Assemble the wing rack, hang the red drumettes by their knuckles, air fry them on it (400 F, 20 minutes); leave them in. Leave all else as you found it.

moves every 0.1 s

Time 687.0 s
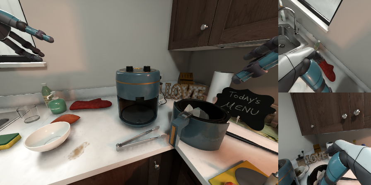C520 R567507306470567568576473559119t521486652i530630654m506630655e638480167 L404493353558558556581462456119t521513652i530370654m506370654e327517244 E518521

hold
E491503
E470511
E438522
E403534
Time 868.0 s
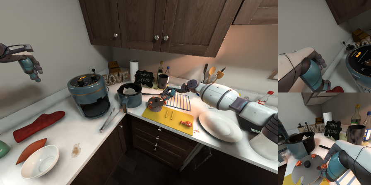C536 R556636411440577478465500594008t522537653i524578655m509554584e638579293 L363556365487597521550524417050t522477653i530407654m506407654e332508227 E500536

R491499497
R491499497
R490500496e500497502
R490501496e500497502
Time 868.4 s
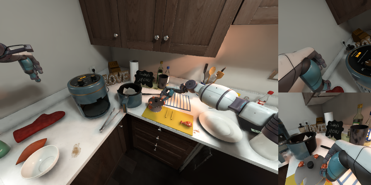C536 R552636409440577478465500594008t522537653i524578655m509554584e638578293 L363556365487597521550524417050t522477653i530407654m506407654e332508227 E500536

R493501497
R496502498
hold
R500501500
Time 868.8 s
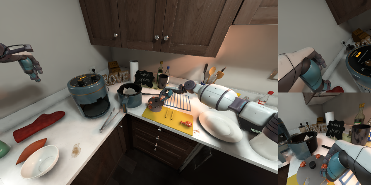C536 R550636408440577478465500594008t522537653i524578655m509554584e638578294 L363556365487597521550524417050t522477653i530407654m506407654e332508227 E500536

hold
hold
R499500500t500502499i500498499
R499499500t499500500i500499500
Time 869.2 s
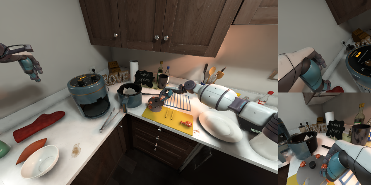C536 R550636408440577478465500594008t522537653i524578655m509554584e638578294 L363556365487597521550524417050t522477653i530407654m506407654e332508227 E500536

R500498500t500499500i500501500
Rt500499500
R500497500t500499500i500501500
R500495500t500498500i499503500m500500501
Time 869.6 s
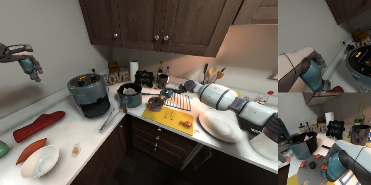C536 R550635408440577478465500594010t522536653i524579655m509554584e638578294 L363556365487597521550524417050t522477653i530407654m506407654e332508227 E500536

R503486501t500495500i499506500m500500503
R507478501t500494500i499507500m500500506
R511476496500502498500t500496500m500500506
R514482488499505494500i500502500m500500505
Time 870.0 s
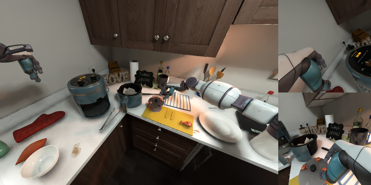C536 R552628408440577478466500594019t522530653i523586655m509554589e641574292 L363556365487597521550524417050t522477653i530407654m506407654e332508227 E500536

R517493475498511488500
R519501465499516483500m500501502e530461471
R520508458499519481500e529463469
R519509457499519481500
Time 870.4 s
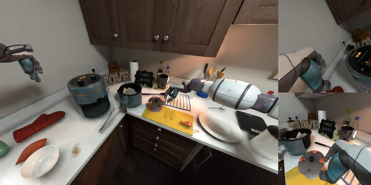C536 R560628396454588487485507599020t521530653i523587655m509554592e651561282 L363556365487597521550524417050t522477653i530407654m506407654e332508227 E500536

R520512456498519480500
R521512455498520478500
R523513454498522477500 L500500501
R523514453498522477500
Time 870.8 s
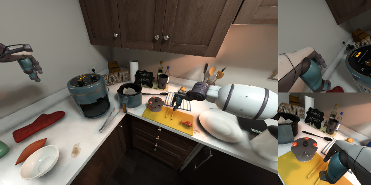C536 R569633378477597495516508598020t522530653i523587655m509555593e657557272 L363556365488597521550524417050t522477653i530407654m506407654e332508226 E500536

R521513456498520478500e500499500
R518511462498518480500
R514508471498515483500
R511508478497511487500
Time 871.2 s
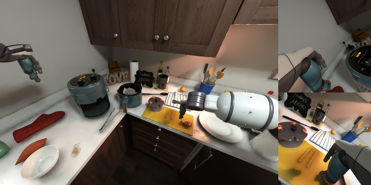C536 R578637362502600498541501591020t522530653i523587655m509555593e658557272 L363556365487597521550524417050t522477653i530407654m506407654e332508227 E500536

R507506485498507491500
R504503493
hold
hold
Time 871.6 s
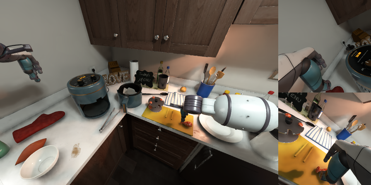C536 R580638358509600496547499588020t522530653i523587655m509555593e657558273 L363556365487597521550524417050t522477653i530407654m506407654e332508226 E500536

R500501500
hold
hold
R500503501498499496500
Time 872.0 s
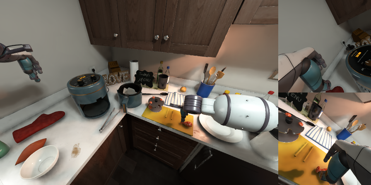C536 R580638358509599496547499588020t522530653i523587655m509555593e657558273 L363556365487597521550524417050t522477653i530407654m506407654e332508226 E500536

R499506502496498493500
R497510503494496489500
R497512503494495486500
R497514503494495484500e480502529
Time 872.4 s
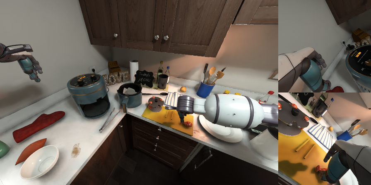C536 R580642359526596489542499591020t522530653i523587655m509555593e652559281 L363556365487597521550524417050t522477653i530407654m506407654e332508226 E500536

R498514503494495485500
R498512503494496487500
R499514501495496489500
R499514501496497491500
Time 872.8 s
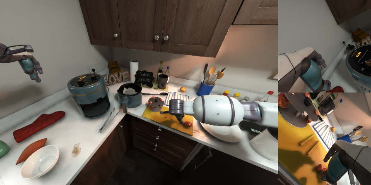C536 R580648360542589484536499593020t522530653i523587655m509555593e645561291 L363557365487597521550524417050t522477653i530407654m506407654e332508227 E500536

R498515501497497492500
R498516500497498493500
R499514500497498494500
R499508500
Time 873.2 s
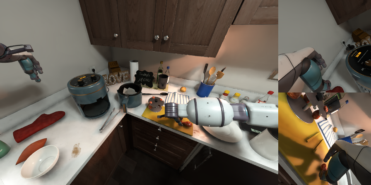C536 R580653360551584482533500594020t522530653i523587655m509555593e640564296 L363556365487597521550524417050t522477653i530407654m506407654e332508227 E500536

R500503500
hold
hold
hold
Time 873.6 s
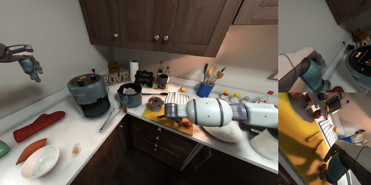C536 R580653360551584482533500594020t522530653i523587655m509555593e640565296 L363556365487597521550524417050t522477653i530407654m506407654e332508227 E500536

Rt500502500i500497500
Rt500505500i500494500
Ri500494500
Rt500504500i501493500
Rt500504500i501493500
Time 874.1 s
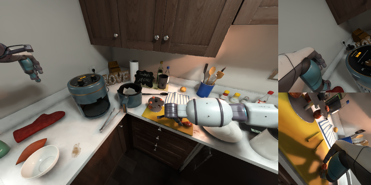C536 R580653360551584482533500594012t522535653i523580655m509555593e640565296 L363556365487597521550524417050t522477653i530407654m506407654e332508227 E500536

Ri501493500
Rt499500500i500497499
R500501500t500504499i501494498m500500498
Ri501495498m500499496
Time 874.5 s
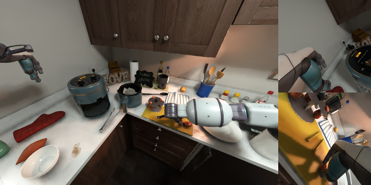C536 R580653360551584482533500594011t521534653i524577655m509555592e640565296 L363557365487597521550524417050t522477653i530407654m506407654e332508227 E500536

Rt501507499i501494499
Rm500500496
Rt501506499m500500496
Rm500500496
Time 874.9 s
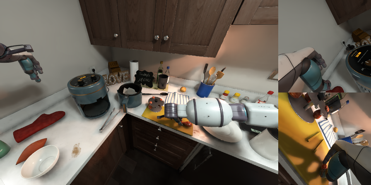C536 R580653360551584482533500594009t521535654i524576655m509554587e640565296 L363556365487597521550524417050t522477653i530407654m506407654e332508227 E500536

hold
R501499500501500502500m500501497
R502496499502500506500
R505492498505500513500e523492475
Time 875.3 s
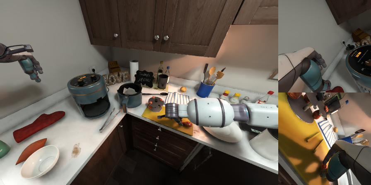C536 R580653360548586483534500594010t522535654i524576655m509555583e642564294 L363557365487597521550524417050t522477653i530407654m506407654e332508227 E500536

R507488498507500521500t501505499i501495499e533489460
R510484497510500527500t500504499i500496499m500499501e541488445
R512481496511501532500e543488432
R513482495513502534500t500505498i500495498e541489425
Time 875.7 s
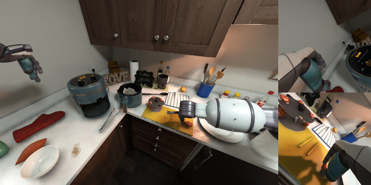C536 R582648359518598494534500594010t522535653i523576656m509554584e656560275 L363556365488597521550524417050t522477653i530407654m506407654e332509227 E500536

R513481496514503535500t501506498
R512484495514506535500t501506499
R510484496515510536500m500501499
R507485497516514533500
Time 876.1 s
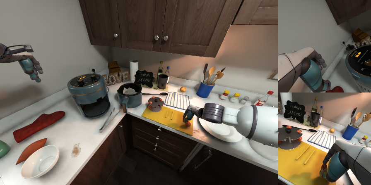C536 R584641359472595513542500591009t522536653i523577655m509554584e667557248 L363556365488597521550524417050t522477653i530407654m506407654e331508227 E500536

R504488497517518529500
R497490499515520524500
R485494504510518514500
R471496512504515505500
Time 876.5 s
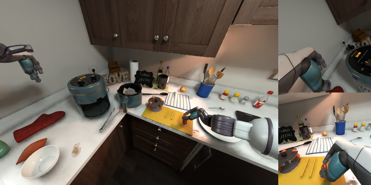C536 R582636360451577540563500578009t522536653i523577655m509555583e668558240 L363556365487597521550524417050t522477653i530407654m506407654e331508227 E500536

R458498518501516500500e482522559
R451498522500519500500e472527574
R447498523500521499500e463530582
R448497522499521499500e455531581
